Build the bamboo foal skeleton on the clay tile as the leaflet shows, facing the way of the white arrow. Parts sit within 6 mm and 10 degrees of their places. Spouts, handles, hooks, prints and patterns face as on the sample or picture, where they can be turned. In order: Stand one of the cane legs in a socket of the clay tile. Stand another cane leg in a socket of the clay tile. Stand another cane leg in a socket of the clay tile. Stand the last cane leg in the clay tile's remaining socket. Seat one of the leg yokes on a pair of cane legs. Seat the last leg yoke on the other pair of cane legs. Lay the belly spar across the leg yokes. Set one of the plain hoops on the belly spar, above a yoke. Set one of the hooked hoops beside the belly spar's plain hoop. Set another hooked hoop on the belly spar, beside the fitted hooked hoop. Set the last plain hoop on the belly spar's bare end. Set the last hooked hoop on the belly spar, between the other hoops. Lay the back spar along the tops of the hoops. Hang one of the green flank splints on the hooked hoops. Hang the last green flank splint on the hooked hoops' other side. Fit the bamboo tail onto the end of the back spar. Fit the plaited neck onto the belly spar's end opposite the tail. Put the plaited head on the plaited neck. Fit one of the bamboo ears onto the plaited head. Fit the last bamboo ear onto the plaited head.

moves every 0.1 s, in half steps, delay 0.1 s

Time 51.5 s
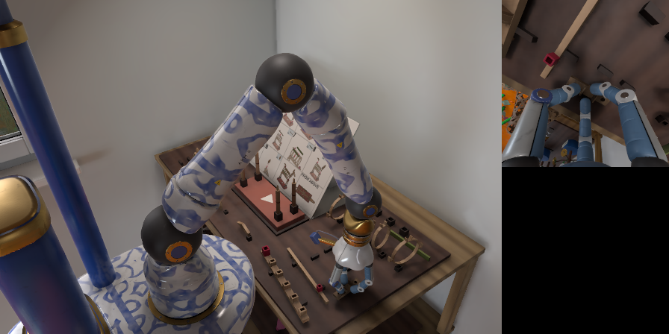C535 R545701406493600495582509557017t500483646i514508647m485509646e509566404

Rt500504500i495497500m504498500
Rt500504501i494497500m501500500
Rt500499500i493497499
Rt500502499i495497497m505498498
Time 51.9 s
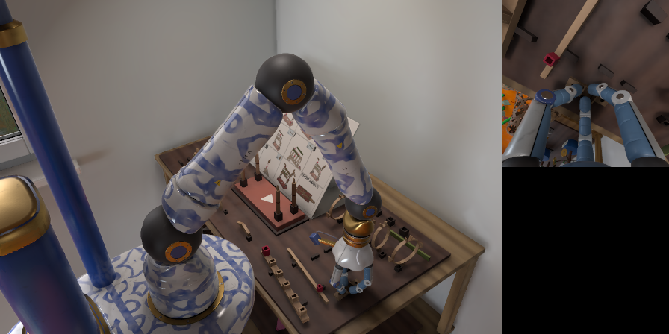C535 R545701406493600495582509557012t500486647i511506648m487507647e509566404

R500504500t500504498i494496496m507497497
Ri494497496
Rt500504498m507497497
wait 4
R498496499
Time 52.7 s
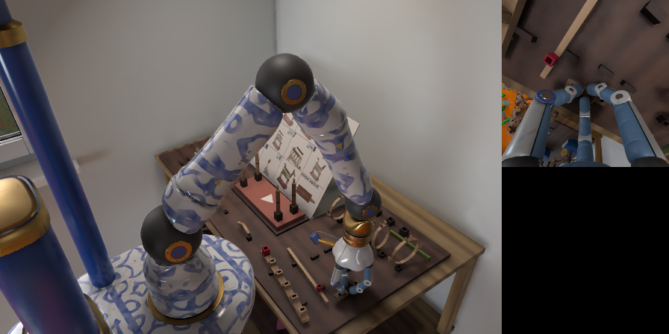C535 R545701406493600495582509557011t500486647i511505647m486507647e509566404

R498488499
R499470502
R498450506
R491430516
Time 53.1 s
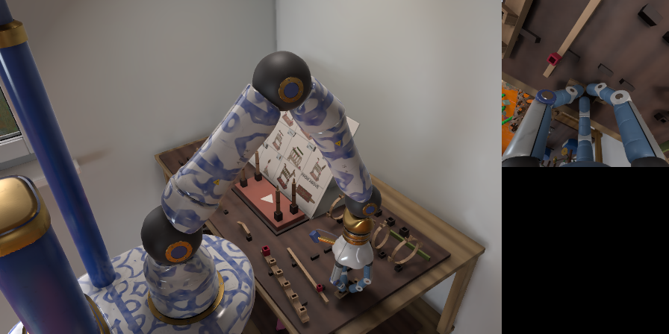C535 R545698406493600495582509557010t500488646i511504647m486506647e507564404

R482418530
R474416548
R468420561500502500500
R466424569
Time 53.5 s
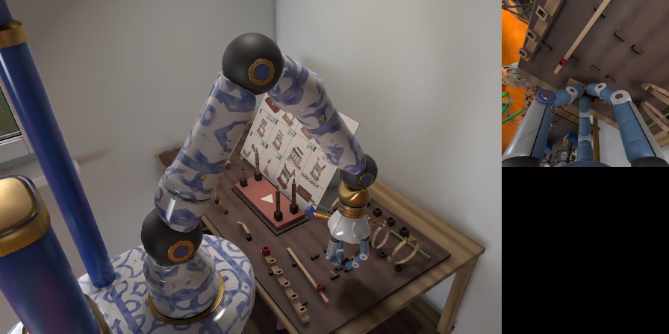C535 R542684411493600495582509557010t500488646i511504647m486506647e495556403

R463426572501502503500
R461432576
R460438580499502502500
R456450585
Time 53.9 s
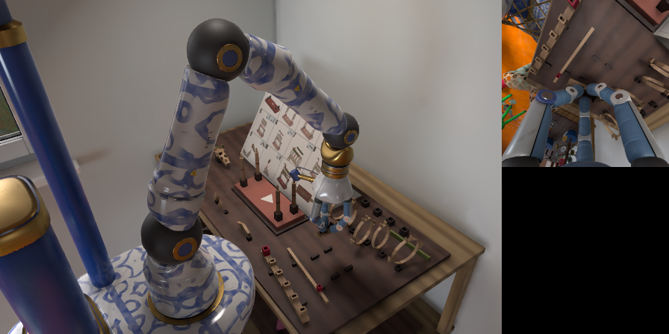C535 R534666428493600495583509555010t500488646i511504647m486506647e482550403

R455466589499502502500
R453482594501502503500
R453494594502504501500
R454498592
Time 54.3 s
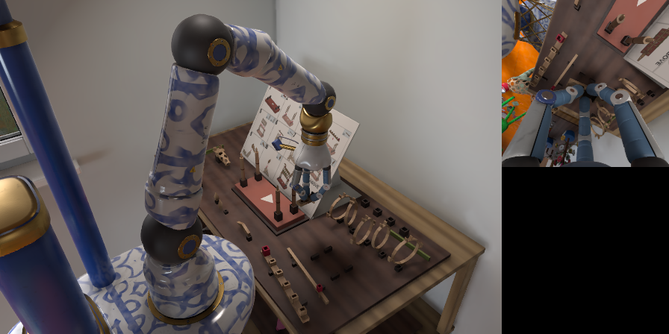C535 R524658447492600494584509554010t500488646i511504647m486506647e478549406

R455500591
R461504578
R468506561500502500500
R480510538
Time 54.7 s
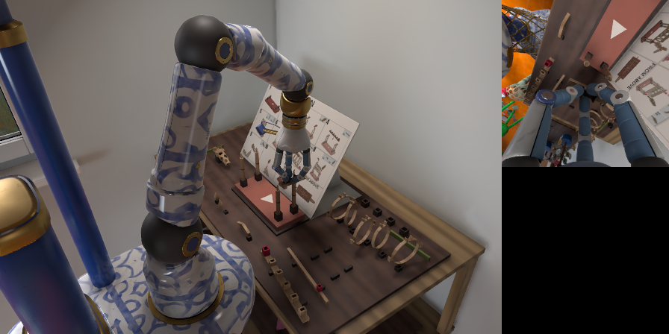C535 R515658465492600494584509553010t500488646i511504647m486506647e477552413

R490512518
R498508506502500501500
hold
hold
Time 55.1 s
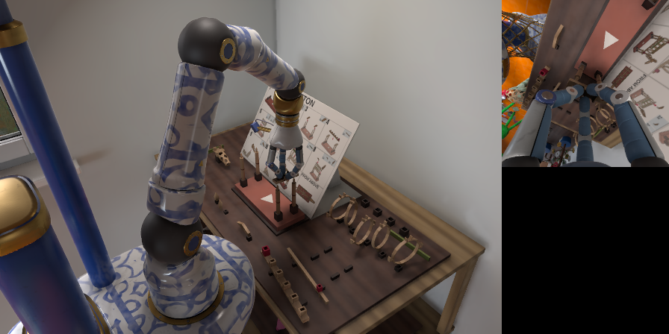C535 R512660470492600494585509552010t500488646i511504647m486506647e478553417

hold
R500500500
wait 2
R501502498
R501502498501502498500
R499504497504504495500
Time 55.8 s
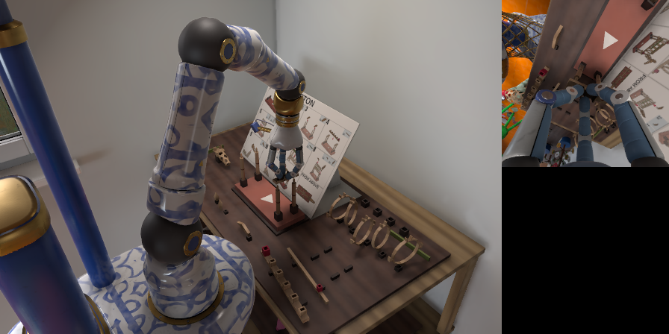C535 R512661471492600495585509552010t500488646i511504647m486506647e478553417

R497506497504506493500
R497508497504506493500
R498510499502504492500
R498510499502502494500
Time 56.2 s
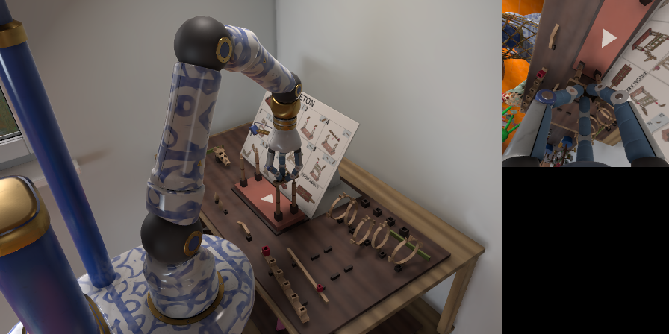C535 R512662470496600497587504549010t500488646i511504647m486506647e476552416

R500510500501502498500
R500510500
R500510500
R500508500
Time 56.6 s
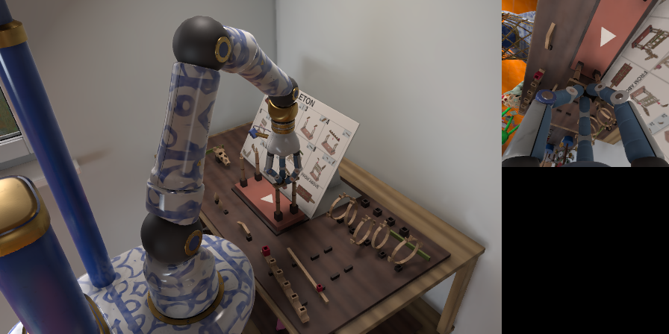C535 R512664470499600498588502548010t500488646i511504647m486506647e476553416

R500506500
R500504500
hold
hold
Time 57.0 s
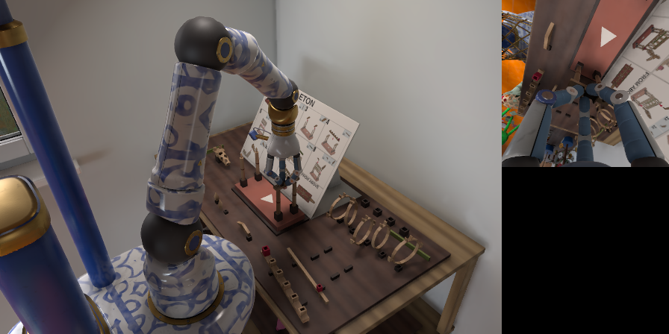C535 R512666470498600498588502548009t500488646i511504647m486506647e476553417

hold
R501498498t500500499i496500498m505499498
Rt500497501i500502499m502501499
R500498500t500496501i503504499m500502499
Rt500496501i503504499
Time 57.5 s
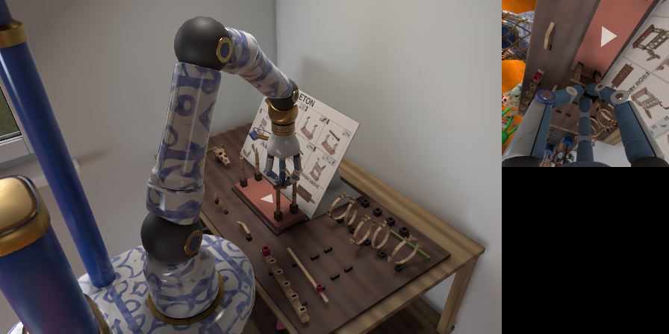C535 R512665470498600498588502548010t500488645i511504647m486506647e476553417

Ri503504500m499502500
Ri502502500m499501500
Ri501500500
R500498500
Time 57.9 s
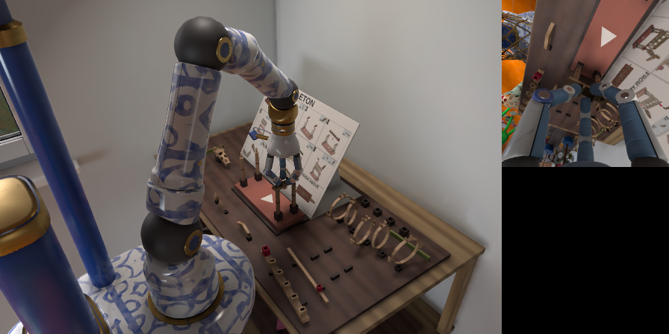C535 R512665470498600498588502548017t500484646i514509646m486508646e476553417

R500496500
R502494501t500497500i502502500m497501500
R506492502t500493500i505503500m494503500
R511490506499498502500
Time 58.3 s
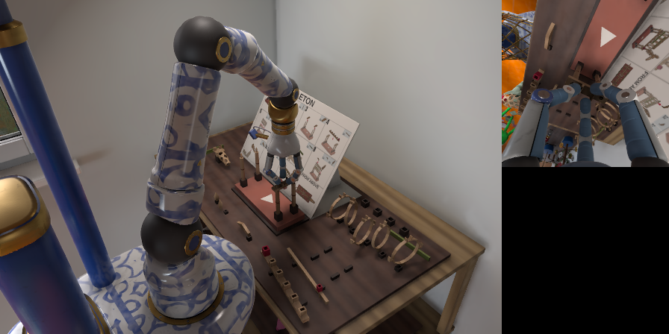C535 R512664470498600498588502548020t500482646i515509646m485509646e476553416

R516492509499496504500
R522496511498496506500
R526498512498496506500
R524498512498496506500
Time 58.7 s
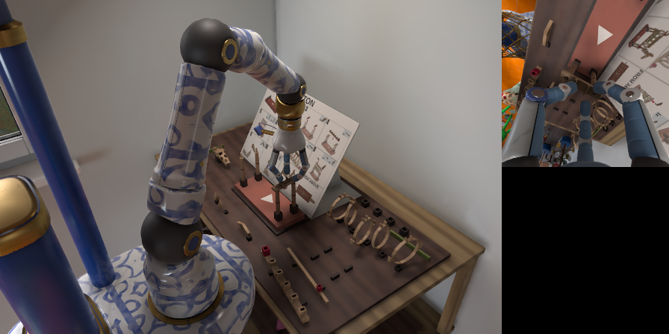C535 R516663472495600497586505550030t500477646i519511646m480511646e478554418

R518498510499496504500
R511500506
R506500502499498502500
R502500501
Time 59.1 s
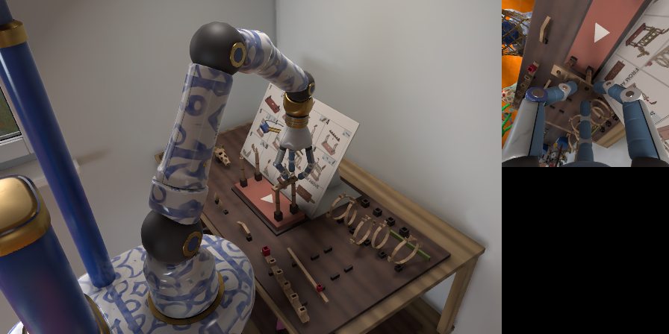C535 R519663474493600496585508552030t500477646i520511646m480512646e482556420

R500500500500500500500
hold
R500500500
R500504500
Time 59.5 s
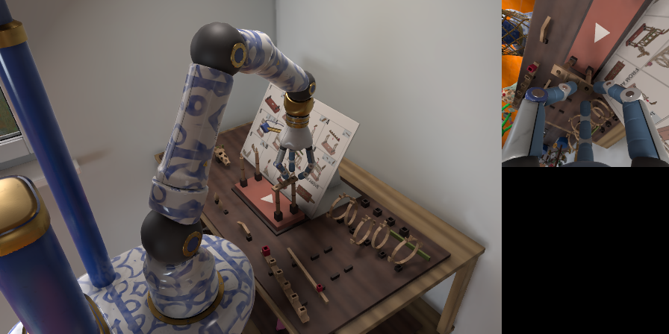C535 R519663474493600496585508552030t500477646i520511646m480512646e482557420

R500506500
R500508500
R500510500
R500510500
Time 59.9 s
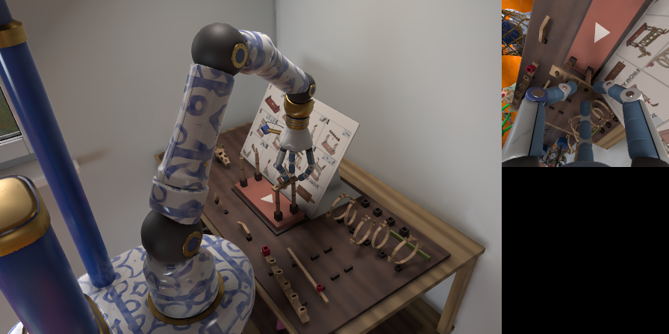C535 R519664474493600496585508552030t500477646i520511646m480512646e482557421

R500510500
R500510500
R500510500
R500510500
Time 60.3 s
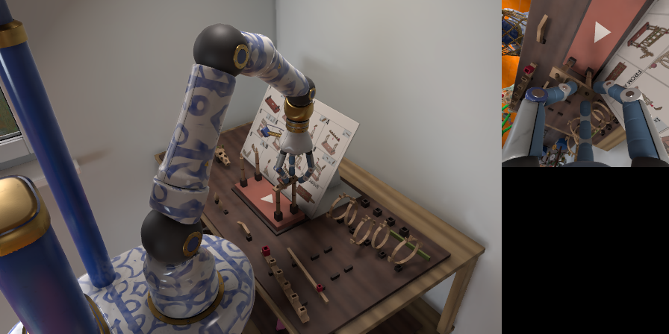C535 R519667474493600496585508552030t500477646i520511646m480512646e483558422

R500512500
R500512500
R501512498t500499501
hold
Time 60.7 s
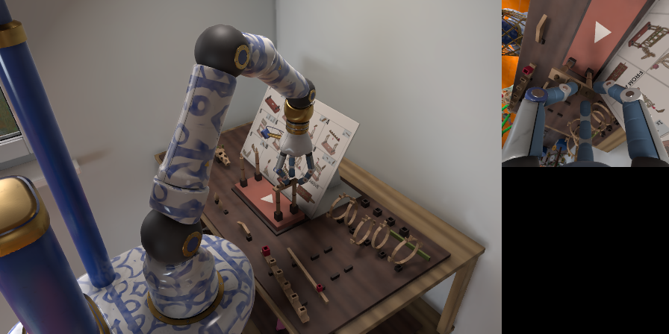C535 R519668474492600496585509552029t500478645i520511646m480512646e484558422

R502512501t500498502
hold
hold
Rt500497503
R500504500t500496503
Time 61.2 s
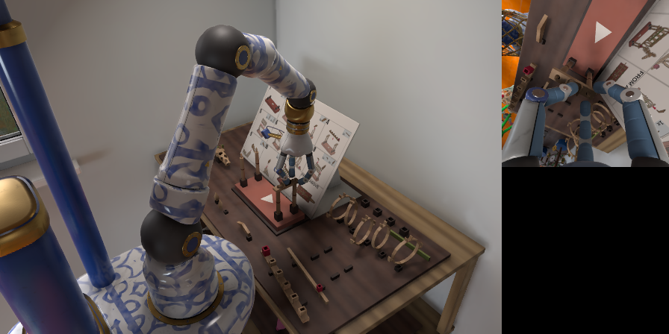C535 R519668474492600495585509552029t500479645i520511646m480512646e484558423

R500492500
R500472500501492498500t500500501i499500500m501500500
R500450500503482499500t500507497i494497498m506497498
R500446500502476501500t500512495i488493495m512493495
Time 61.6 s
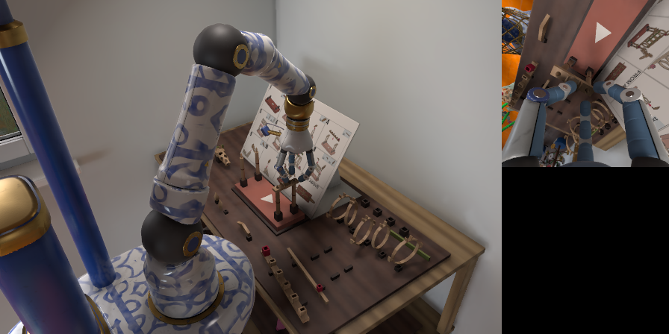C535 R519664474492600495583509556029t500477648i519511646m480511646e483558421

R500462500502480501500t500502499i499499500m501499500
R500482500502488501500t500501500i500500501m500500501
R500492500500494500500t500495502i505503503m495503503
Rt500497501
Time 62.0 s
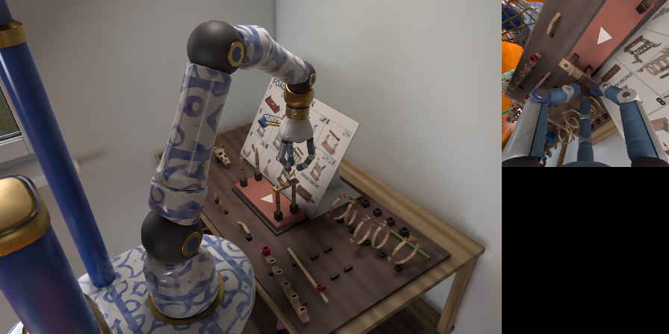C535 R519657474493600496575508565018t500483645i515508645m485509645e481555418

hold
hold
B500501500
B500506500
B501512500
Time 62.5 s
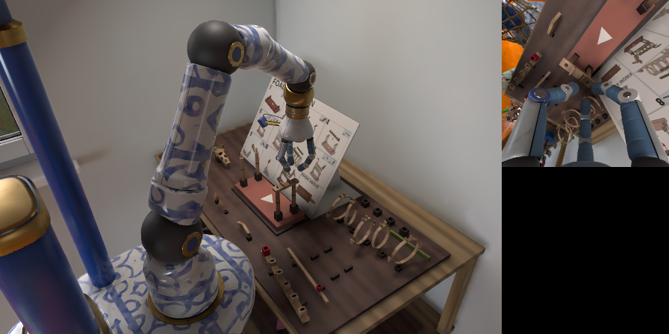C535 R519657474493600496575508566023t500480646i517510647m483510647e481555418

B502519500
B502525500
B502531500
B502537500
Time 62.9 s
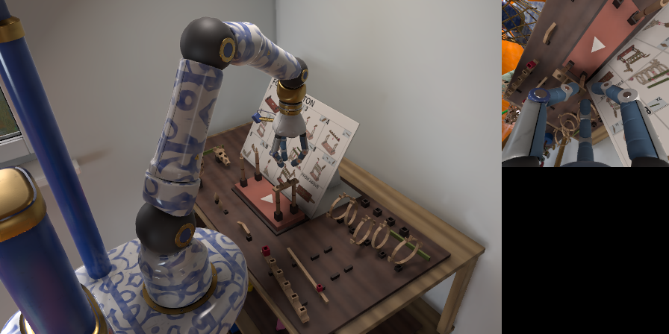C535 R515657480493600496575508566024t500480646i517510647m483510647e477555424

B503542500
B503545500
B504549500
B504553500
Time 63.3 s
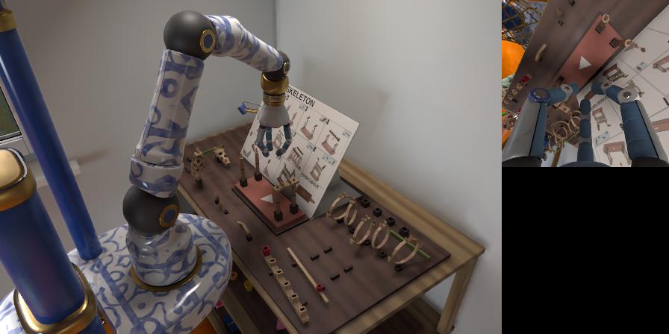C535 R504657496493600496575508566024t500480646i517510647m483510647e467555438

B504556501
B504557501
B504558500
B504557500
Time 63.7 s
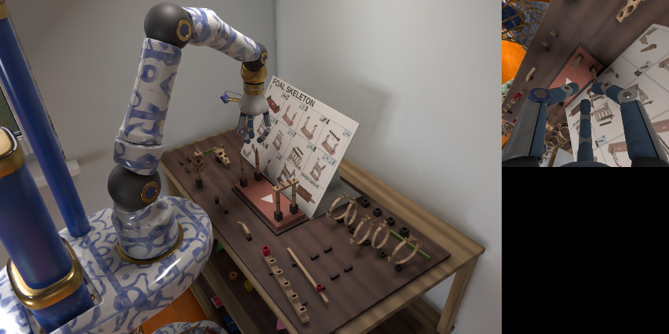C535 R490657516493600496575508566024t500480646i517510647m483510647e454555457

B504558500
B504556500
B504554500
B503551500
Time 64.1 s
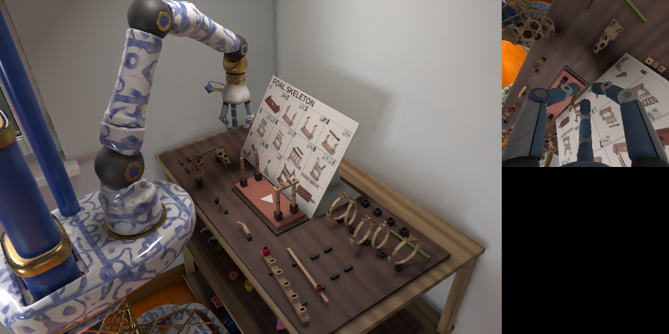C535 R477657536493600496575508566024t500480646i517510647m483510647e441555477

B503547500
B503543500
B503538500
B503533500
